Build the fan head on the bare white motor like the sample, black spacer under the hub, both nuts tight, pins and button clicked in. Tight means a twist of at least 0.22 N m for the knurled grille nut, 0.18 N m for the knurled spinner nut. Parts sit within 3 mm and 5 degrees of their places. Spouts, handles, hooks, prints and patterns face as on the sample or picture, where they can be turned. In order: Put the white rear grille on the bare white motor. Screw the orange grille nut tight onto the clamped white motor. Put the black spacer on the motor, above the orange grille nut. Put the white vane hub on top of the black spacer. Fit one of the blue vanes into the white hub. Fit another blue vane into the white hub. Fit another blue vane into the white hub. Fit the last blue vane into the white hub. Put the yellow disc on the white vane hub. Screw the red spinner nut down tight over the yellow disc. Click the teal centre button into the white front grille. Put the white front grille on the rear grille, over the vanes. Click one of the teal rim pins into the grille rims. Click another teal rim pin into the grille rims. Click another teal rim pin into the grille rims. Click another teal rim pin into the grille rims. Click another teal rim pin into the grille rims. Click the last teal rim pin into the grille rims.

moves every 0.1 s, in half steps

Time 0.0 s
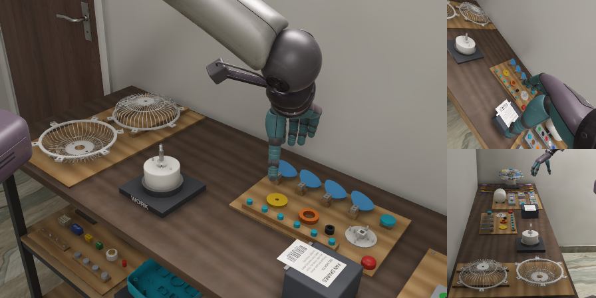C531 R528604420500600500527500596096t515488623i521606624m504606625r487607622l472604602e451503398

R498498501
hold
Ri501500500r500489501l500498501
Ri502500500m501500500r500458494l502476507
Ri502500500m502500500r502437467l506446496
Rm502500500r503451448l507440468
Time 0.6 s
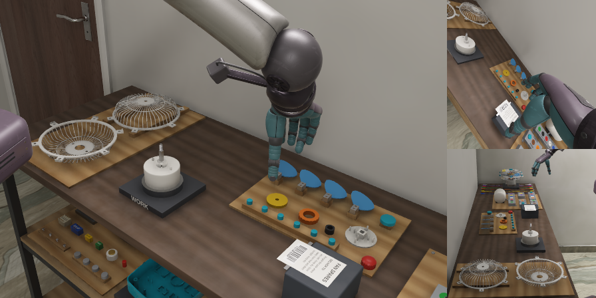C531 R528604420500600500527500596096t515488623i523605624m505606625r487575619l473588608e451503398

Rl505463455
Rl501490466
hold
Rt500501500i500499500m500499500r500501495l500501494
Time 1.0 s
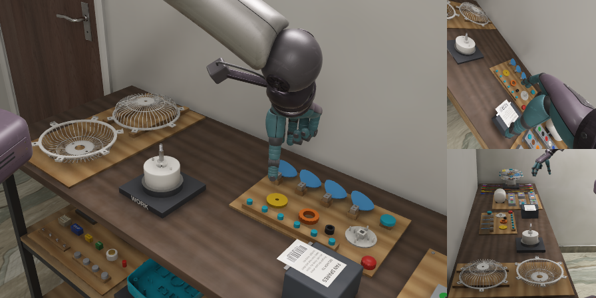C531 R528604420500600500527500596096t515488623i523606624m506606625r490539570l478538563e451503398

R490498508500502500500t500512501i500485501m500488500
R482498521498506501500t500512501
R468496541496510500500t500514501i501488500m500488500
R454494562494514501500t500513500i501489500m500488500
